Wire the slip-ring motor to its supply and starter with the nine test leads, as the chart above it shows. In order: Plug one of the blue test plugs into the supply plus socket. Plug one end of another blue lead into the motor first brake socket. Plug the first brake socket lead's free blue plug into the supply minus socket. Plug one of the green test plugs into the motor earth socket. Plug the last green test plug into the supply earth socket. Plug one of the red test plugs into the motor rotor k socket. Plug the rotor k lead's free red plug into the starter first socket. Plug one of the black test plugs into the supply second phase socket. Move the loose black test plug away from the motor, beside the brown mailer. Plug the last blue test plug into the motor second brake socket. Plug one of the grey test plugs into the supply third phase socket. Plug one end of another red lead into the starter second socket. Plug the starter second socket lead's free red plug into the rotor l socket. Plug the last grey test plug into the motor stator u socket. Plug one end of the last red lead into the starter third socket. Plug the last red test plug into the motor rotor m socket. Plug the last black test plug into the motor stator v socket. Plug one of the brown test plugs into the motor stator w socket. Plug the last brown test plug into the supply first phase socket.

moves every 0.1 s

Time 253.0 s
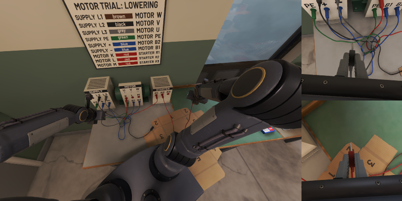C552 R572639356519588543592499460011e551534275 L426639327502588547600500495011e417537239 E469552

R444496490499490501500e492498484
R445498491499490501500
R443499492500490501500
R443499492500490501500
R444499492500490501500
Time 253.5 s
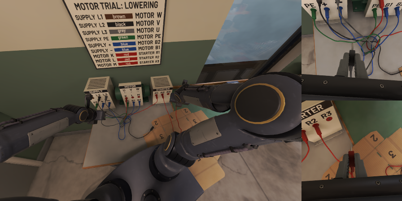C552 R542638352511588546598499478011e548533269 L426639327503588547600500495011e417537239 E469552

R445500492500491501500
R445500492500491501500
R443500493500490501500
R443501495500490501500
R444504497500491500500
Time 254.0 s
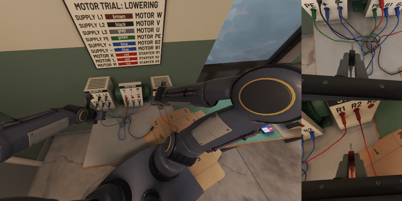C552 R512638349503588547600499495011e553534281 L426639327503588547600500495011e417537239 E469552

R444505499500492501500
R444508502500493501500
R445511505500494501500
R448514508500495500500
R448516511499495500500
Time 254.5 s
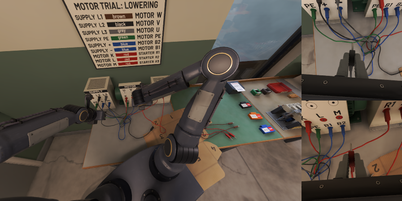C552 R483643351497588546600500508011e550549321 L426639327502588547600500495011e417537239 E469552

R454519516500496500500e465533548
R464523520500497500500e470532538
R474526525e477529530
R486524529500499501500e488523521
R496517526e497516513
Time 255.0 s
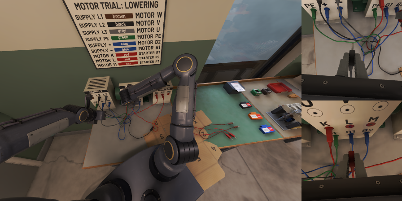C552 R465656363495589546599499512011e536564341 L427639327503588547600500495011e418537239 E469552

R500508519e499509506
R500501510e501505503
R500498504e501502501
hold
R500499500
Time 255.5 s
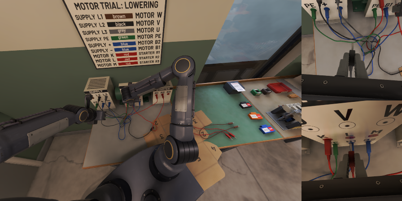C552 R465658369494589546599500512011e536567342 L427639327503588547600500495011e418537239 E469552

hold
hold
hold
R501499502501500500500
R500499505502500500500
R499499507502500500500
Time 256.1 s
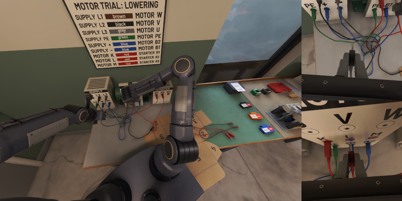C552 R465658370494588547599500512011e536567343 L427639327503588547600500495011e418537239 E469552

R499500509
R499499511
R499499512
R499499513
R499499514
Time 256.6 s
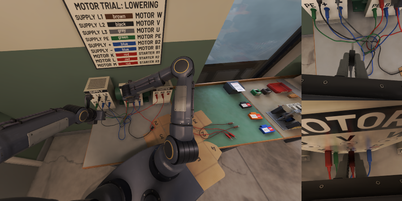C552 R464658376494588547599500513011e536568344 L427639327503588547600500495011e418537239 E469552

R498499515
R498499516
hold
hold
R499499511
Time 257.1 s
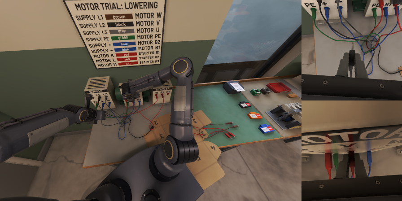C552 R463658378495589545599499513011e535569346 L426638327503588547600500495011e417537240 E469552

R500499507
R500499502
R501499498
R501499498
hold
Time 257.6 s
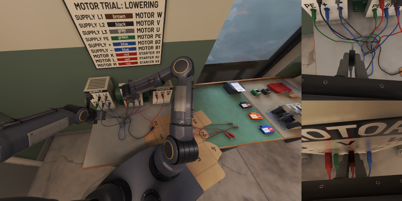C552 R464658376494588547599500513011e536568343 L426639327503588547600500495011e418537239 E469552

hold
hold
R501499498501500500513
hold
hold
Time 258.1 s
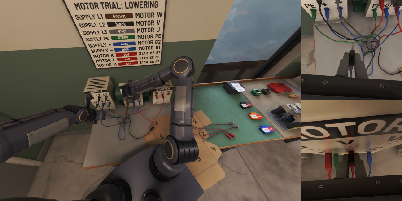C552 R464658376494588548599500513011e536568343 L427639327503588547600500495011e418537238 E469552

hold
hold
hold
hold
hold
R500498498
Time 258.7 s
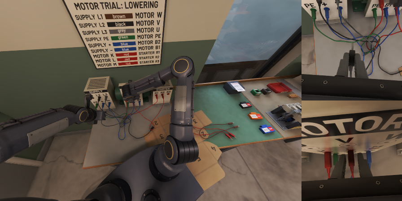C552 R464658376494588548599500513024e536568343 L427639327503588547600500495011e418537239 E469552

R500495496
R501489492e504496497
R506479485500501500500e509489491 L504499503500499500500
R514472480500504500500 L509498508500498500500
R531477481500509500500 L517498514500497501500
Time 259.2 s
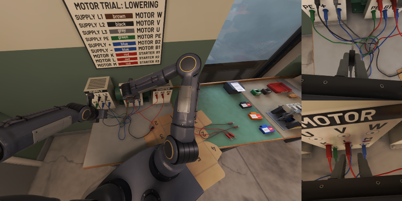C552 R468648369496588548600500509024e539562339 L429638329502588547600500497011e419537240 E469552

R546486485499514500500 L522498520500496500500
R555492489499517500500 L526497524500495500500
R558494490500518500500 L526497526501495500500
R557495489500518500500e525481467 L526497524501495500500
R558495489500518500500e522481464 L526497524501496500500
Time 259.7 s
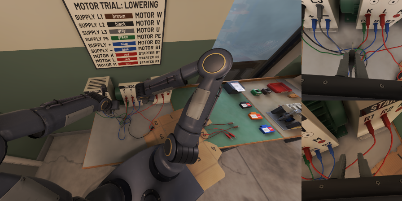C552 R498645363511588547597500477024e553550322 L443637343497588547600500505011e430538252 E469552

R559495489499518499500e518480460 L526497526501496500500e519507524
R557495489499518499500 L523499526500495500500e517509524
R557495489500519500500 L520502528500496500500
R556495488500518500500 L515505529501497500500
R557495488500518500500 L506509530
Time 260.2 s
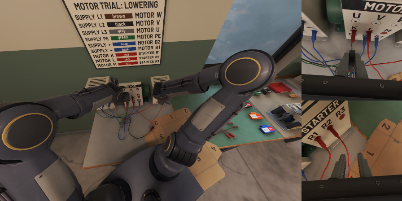C552 R528643358525588540584500446024e558539298 L453639358494588547599500513011e439543265 E469552

R557494488500518500500 L499510529
R557494488500518499500 L496507522
R556495488499518499500 L497502514
R556495488499518500500 L499499507
R557494488500518500500 L499499502
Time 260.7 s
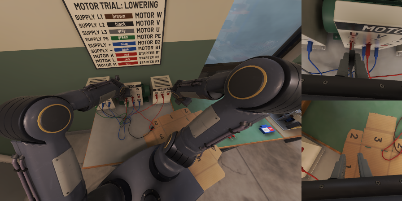C552 R556641353536588530565500424024e551534281 L452642367494588547599500512011e440550274 E469552

R551494488500516500500
R543495490500514499500
R530497493500510499500
R518498495500506499500
R508498497
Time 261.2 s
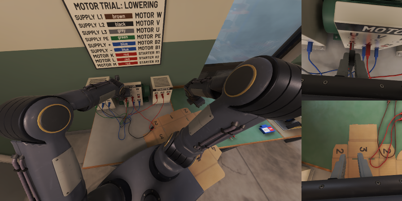C552 R576639348542588521546500411024e549533279 L452641367494588547599500512011e439550274 E469552

R502499498500501500500
R500499498
hold
L500499499
L500499502499500500500
L500499505
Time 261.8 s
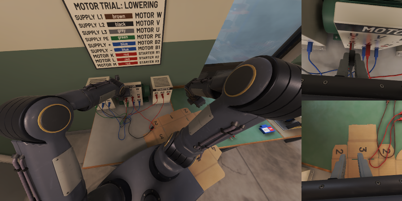C552 R577639348542588521545500411024e549533279 L452641368494588547599500512011e439550275 E469552

L499500507
L498499508
L498499509
L498499511
L498499513
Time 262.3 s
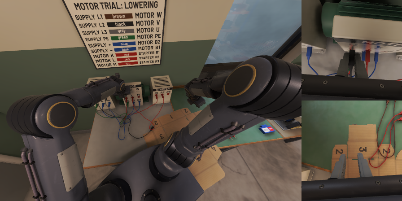C552 R576639348542588521546500411024e549533279 L451641373494589546599501513011e439553278 E469552

L498499514
L498499515
L498499516
hold
hold
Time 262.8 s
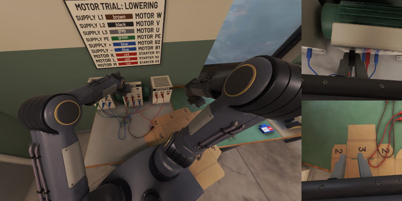C552 R576638349542588521546500411024e549533281 L451642376494590543599501513011e439556283 E469552

L498499512
L499499507
L499499502
L500499499
L500499498
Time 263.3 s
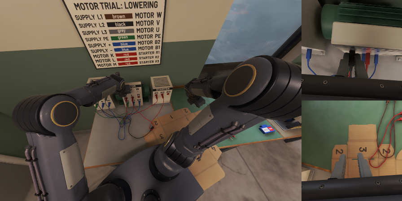C552 R576639348542588521546500411024e549533279 L451642374494589545599501513011e439554279 E469552

hold
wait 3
L501498498
hold
hold
L500498497500500499513
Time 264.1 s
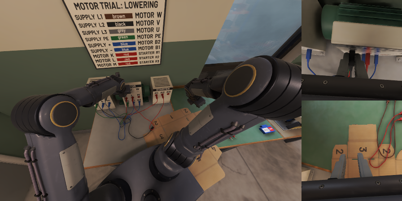C552 R577639348542588521546500411024e549533279 L451642374494589546599500513011e439554279 E469552

hold
hold
hold
hold
L500499499
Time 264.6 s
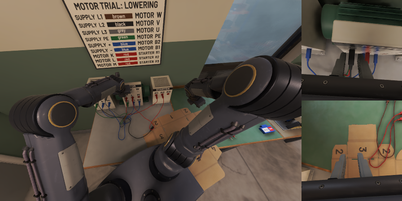C552 R577639348542588521545500411024e549533279 L451641374494589546599500513024e439553279 E469552

L500496499
L500491497
L500482494
L501472492
L501463491
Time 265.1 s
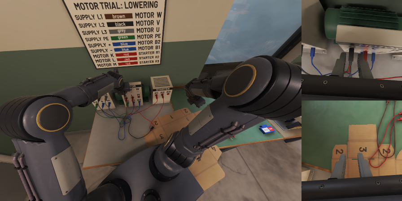C552 R577639348542588521545500411024e549533279 L452632372494589546599500513024e438550275 E469552

L501458490
L505462485500502500500
L512472478500506500500
L520490472500510501500
L526513469500512500500
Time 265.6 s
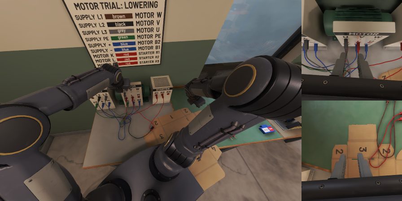C552 R577639348542588521545500411024e549533279 L458620362499588547600500502024e436543264 E469552

L530528467500514500500
L530531467500515500500
L531532466500516500500
L531531466500515500500
L530531466500514500500
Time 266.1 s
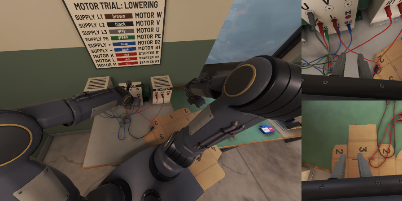C552 R576639348542588521545499411024e549533279 L475637344511588545597501475024e437541260 E469552

L531532465500515499500
L530531466500515499500
L531531466500515500500
L531533466500515500500
L529533469500514500500
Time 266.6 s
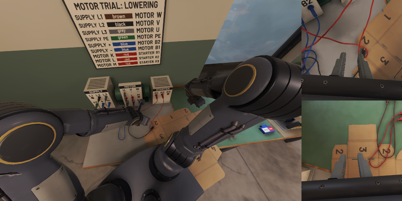C552 R576639348542588521545500411024e549533279 L491654327523588541586500450024e445542263 E469552

L524536474500512500500
L519540482500509500500
L513541491500505500500
L507540499
L503531502
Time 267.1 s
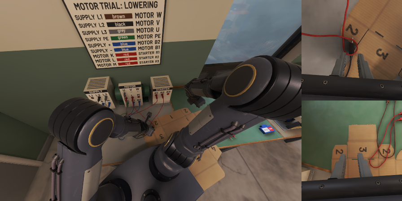C552 R576639348542588521545500411024e548533279 L499675322527588538580501440024e465550271 E469552

L501522501
L500511500
hold
hold
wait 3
L500500500
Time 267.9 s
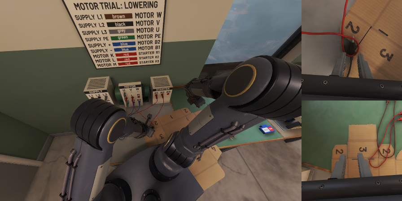C552 R576639348542588521546500411024e548533279 L499680322528588538580501440024e471555274 E469552

hold
hold
hold
L499504497500500499497
L498510495
L499514496500499500500
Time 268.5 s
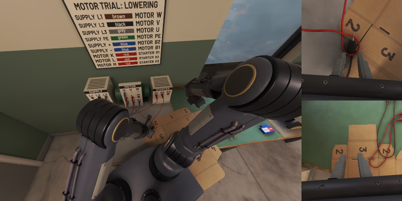C552 R576639348542588521546500411024e549533279 L499683321528588538580500441024e472557275 E469552

L502513500
L506508506
L508503511
L508501511
L506501508
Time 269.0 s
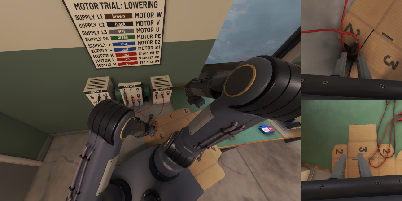C552 R576639348542588521546500411024e548533279 L502686326528588538581500441021e475561278 E469552

L504501504
hold
L500500500
hold
hold
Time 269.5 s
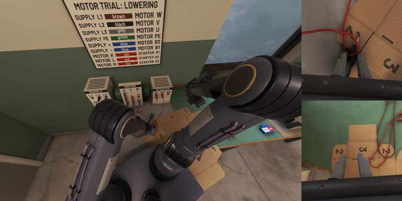C552 R576639348542588521546500411024e548533279 L503687327528588538581500441021e475562279 E469552

hold
L500499499500500500479
hold
hold
hold
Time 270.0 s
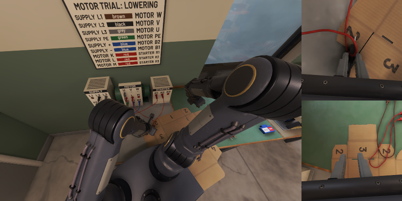C552 R576639348542588521546500411024e548533279 L503686327528588538581500441014e474562279 E469552

hold
hold
L498499496
L495498492499500501500
L489497484496500503500
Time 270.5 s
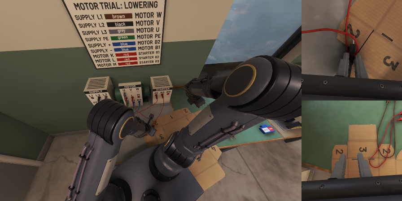C552 R576639348542588521545500411024e548533279 L501686325527589537581500441011e474561278 E469552

L482498475492500506500
L477496470490499507500
L475493469489498508500
L474486474490495507500
L474478483493491504500
